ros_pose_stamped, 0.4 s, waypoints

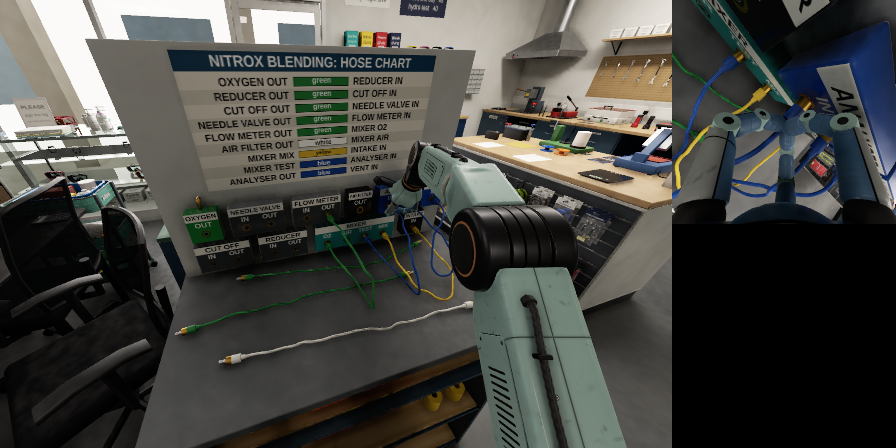R 691 -216 174, 52 -6 -85, 34 -90 27, 1, tips 0 -7 134, 5 5 128, -8 9 134. Base. Head -17 32. Camera 66 183 562, 81 -25 -52, -30 -95 0
pose: {position: {x: 0.6911, y: -0.2157, z: 0.1742}, orientation: {x: 0.939, y: 0.208, z: 0.259, w: 0.088}}
gripper: {position: 0.0010}
thumb: {thumb_x: 0.0000, thumb_y: -0.0068, thumb_z: 0.1338}
index: {index_x: 0.0049, index_y: 0.0048, index_z: 0.1280}
middle: {middle_x: -0.0079, middle_y: 0.0089, middle_z: 0.1340}
base: {forward: 0.0000, left: 0.0000, turn_left: 0.000}
head: {pan: -0.303, tilt: 0.553}

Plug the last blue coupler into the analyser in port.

pose: {position: {x: 0.7017, y: -0.2154, z: 0.1730}, orientation: {x: 0.939, y: 0.208, z: 0.260, w: 0.088}}
gripper: {position: 0.0121}
thumb: {thumb_x: 0.0000, thumb_y: 0.0132, thumb_z: 0.1168}
index: {index_x: -0.0092, index_y: -0.0052, index_z: 0.1142}
middle: {middle_x: 0.0158, middle_y: -0.0091, middle_z: 0.1086}
base: {forward: 0.0002, left: 0.0000, turn_left: 0.000}
